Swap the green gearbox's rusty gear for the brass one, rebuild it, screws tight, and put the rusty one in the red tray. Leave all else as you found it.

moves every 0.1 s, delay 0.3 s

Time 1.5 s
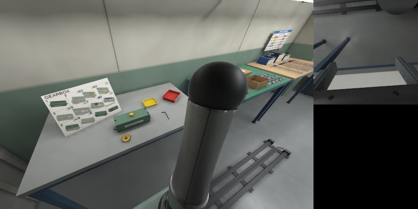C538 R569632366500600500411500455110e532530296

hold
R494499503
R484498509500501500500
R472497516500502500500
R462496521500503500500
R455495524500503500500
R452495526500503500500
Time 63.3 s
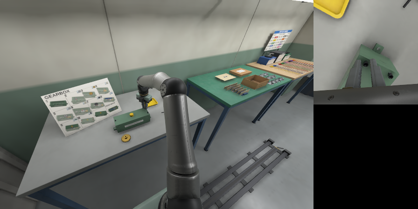C538 R481644417500600500581500441016e520557340

R500500500500558500500
R500499500500558500500
R500500500500558500500
R500500500500558500500
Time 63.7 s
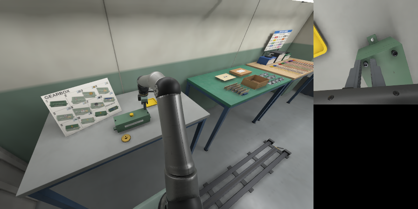C538 R481644417500600500504500400016e514556338

R500500500500558500500
R500500500500558500500
R500500500500554500484
R500500500500533500500
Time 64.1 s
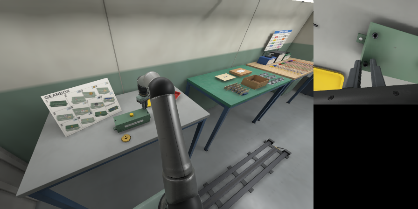C538 R481644417500600500425500434016e508555336

R500500500500511500500
hold
R500500500500496500500
R500500500500475500500
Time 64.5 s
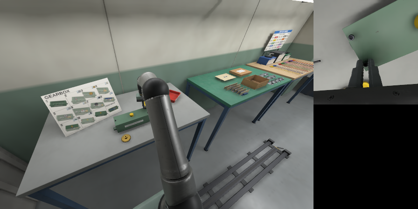C538 R481644417500600500400500491009e503555334

R500500500499453500500
R500500500499443500500
R500500500500442500500
R500500500500442500500
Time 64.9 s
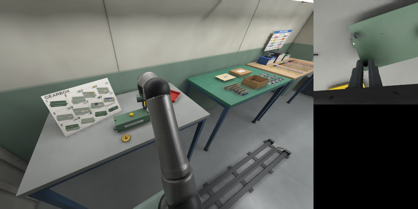C538 R481644417500600500406500466009e504555334

R500500500500442500500
R500500500500442500500
R500500500500442500500
R500500500500442500500
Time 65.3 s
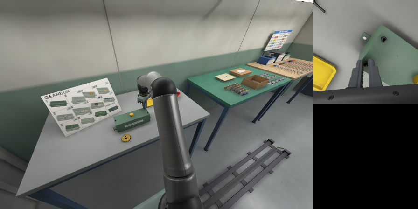C538 R481644417500600500467500405009e510555337

R500500499500442501500
R500500499500441501500
R500500500500441500500
R500500500500442499500
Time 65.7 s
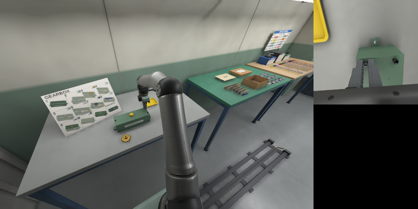C538 R481644417500600500553500415009e516556339

R500498500500447500500
R500498500500467500500
R500500500500489500500
hold
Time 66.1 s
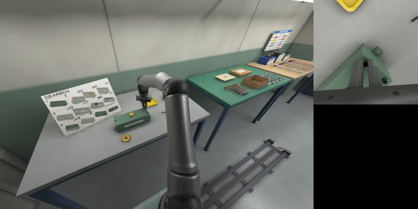C538 R481644417500600500599500488009e522558341

R500500500
R500500500500500500512
hold
hold
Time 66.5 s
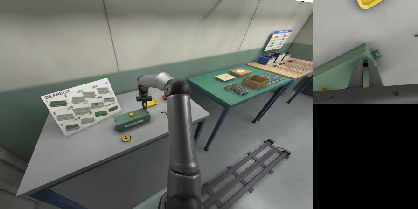C538 R481644417500600500600500507009e524559341

hold
R499499500500503500500
R498493499500521500500
R495487497500540500500
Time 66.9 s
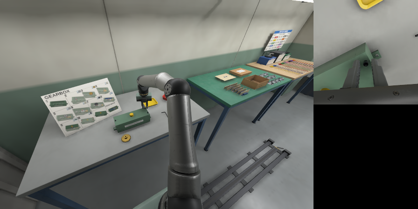C538 R481644417500600500600500507021e524559341

R489488492500550500500
R484494489500554500500
R481498487500556500500
R479499486500556500500
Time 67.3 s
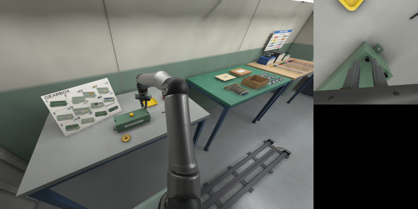C538 R479640416500600500594500466021e521557340

R478500486500556500500
R478500486500556500500
R479500486500556500500
R479500486500556500500
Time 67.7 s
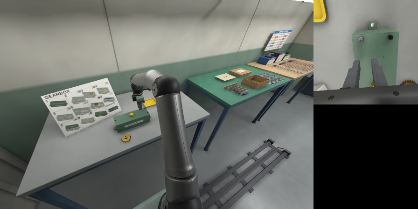C538 R470639410500600500537500407021e513553335

R479500486500557500500
R479500486500556500500
R479500486500556500500
R479500486500556501500
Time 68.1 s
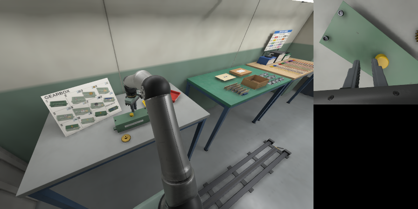C538 R461639404500600500453500412021e503550329

R478500486500556501500
R478500486500556500500
R478500486500556500500
R479500486500556500500
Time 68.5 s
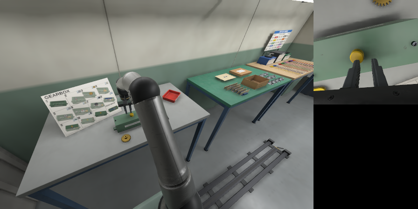C538 R452639397500600500402500478021e494549324

R479500486500556500500
R478500486500556500500
R479500486500556500500
R481502487500556500500
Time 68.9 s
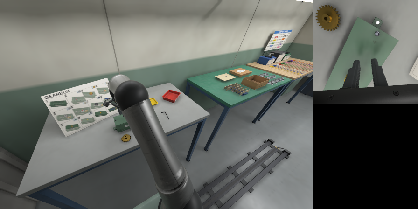C538 R442639391500600500419500559021e485550318

R485506490500556500500
R489510494500555500500
R494513497500551500500
R498513499500543500500
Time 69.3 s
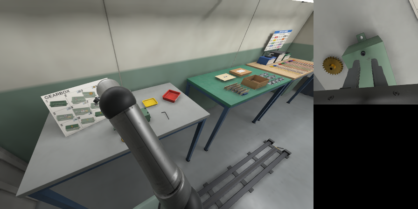C538 R433640385500600500492500600021e477551312

R500508500501525500500
R501503500501508500500
R500500500500501500500
hold
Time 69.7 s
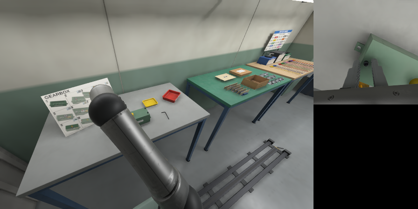C538 R431645384500600500558500581021e470554309

hold
R501500500500500500479
hold
R500500500
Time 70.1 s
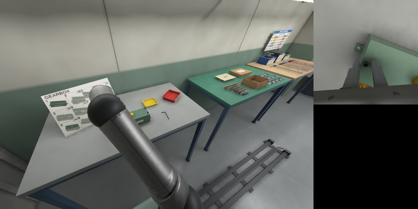C538 R431645384500600500561500579021e469555308

hold
R500500500500496500500
R500500500500475500500
R500500500500453500500
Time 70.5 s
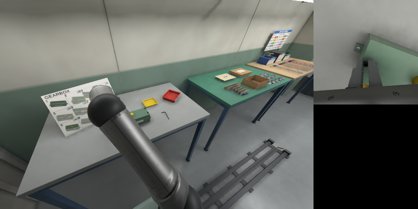C538 R431645384500600500561500579009e469555308

R500500500500443500500
R500500500499441500500
R500500499499442500500
R500500499500442500500
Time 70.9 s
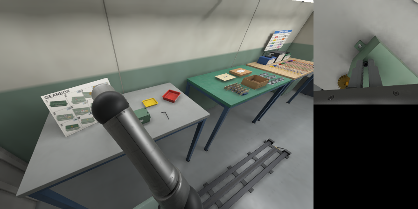C538 R431645384500600500517499599009e472554310

R500500499500441500500
R500500499499442500500
R500500499499442500500
R500500499499442500500
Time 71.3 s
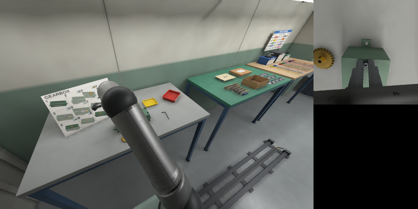C538 R431645384500600501433500575009e477552314

R500500499499441500500
R500500499500441500500
R500500499500442500500
R500500499500442500500
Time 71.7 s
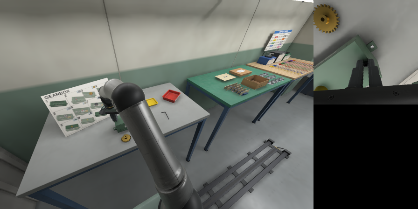C538 R431645384500600500400500495009e483551318

R500500499499442499500
R500500499499442499500
R500500499500442500500
R500500499500441501500
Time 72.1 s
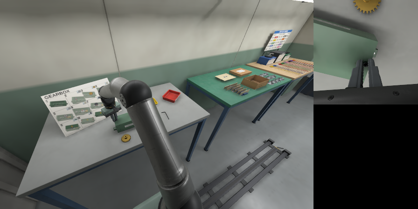C538 R431645384500600501442500419009e488551322

R500500500499441500500
R500500500499442500500
R500500500500442500500
R500500500500442500500
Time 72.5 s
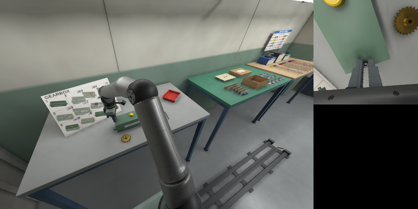C538 R431645384500600500528501404009e493552327

R500500500500442500500
R500500500500441500500
R500500500500441500500
R500500500500446501500
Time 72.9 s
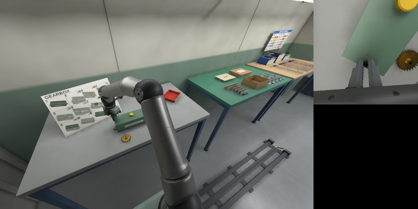C538 R431645384500600500592500461009e498555332

R500500500500467501500
R500500500500489500510
R500500500499498500507
hold
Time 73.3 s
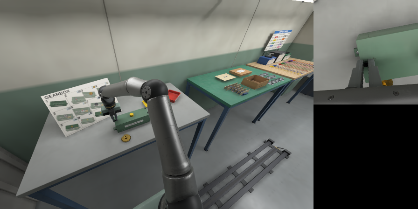C538 R431645384500600500591500541009e502557336

hold
R500500499500505500500
R500500499500525500500
R500500500500547500500
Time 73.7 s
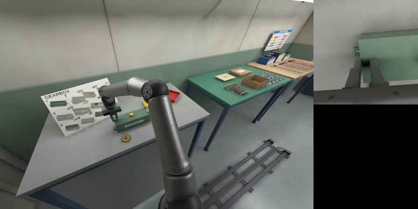C538 R431645384500600500589500545016e503558337

R499500500500557499500
R500500500500558499500
R500500500500558500500
R500499500501558500500
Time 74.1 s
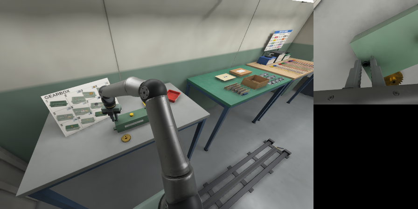C538 R431645384500600500600500498016e501556335

R500500500500559500500
R500500500500559500500
R500500501500558500500
R500500500500558500500
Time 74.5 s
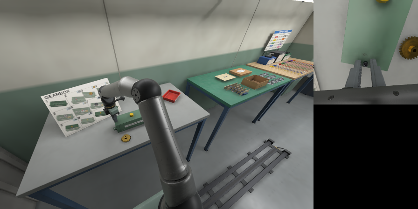C538 R431645384500600500561500421016e496553330

R500500500500559500500
R500500500500559500500
R500500500500558500500
R500500500500558500500
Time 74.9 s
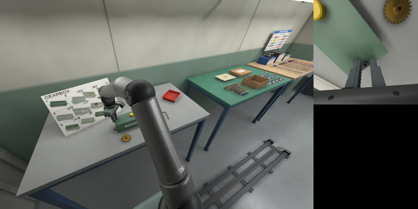C538 R431645384500600500476500403016e491552325

R500500500500558500500
R500500500500558500500
R500500500499558500500
R500500499499558500500
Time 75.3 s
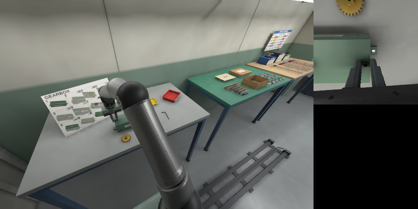C538 R431645384500600500409500459016e486551321

R500500500500559500500
R500500500501558500500
R500500500500558500500
R500500500500559500500
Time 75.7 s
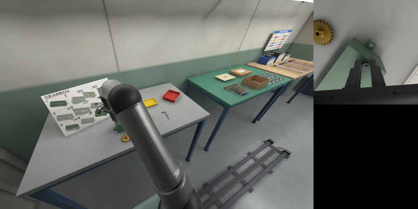C538 R431645384500600500411500545016e480552317

R500500500500558500500
R500500499500558500500
R500500500500559500500
R500500500500554500500
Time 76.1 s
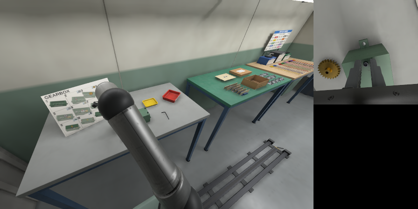C538 R431645384500600500480500598016e475553312

R500500500500533500500
R500500500500512500500
hold
hold
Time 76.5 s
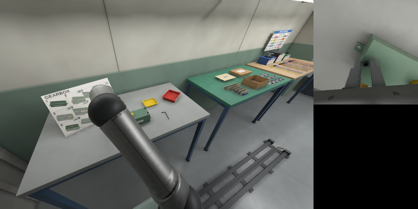C538 R431645384500600500557500582016e470554308

R500500500500499500484
hold
hold
hold
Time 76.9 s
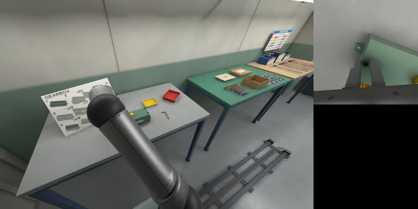C538 R431645384500600500561500579016e469555308

R500500500500496500500
R500500500500475500500
R500500500500453500500
R500500500500444500500
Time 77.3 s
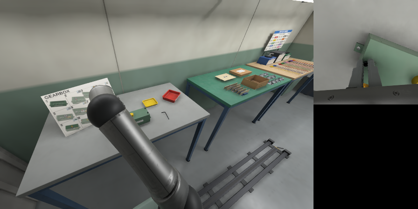C538 R431645384500600500560500580008e469555308

R499500500500442500500
R499500500500442500500
R500500499500441500500
R500500499500441500500
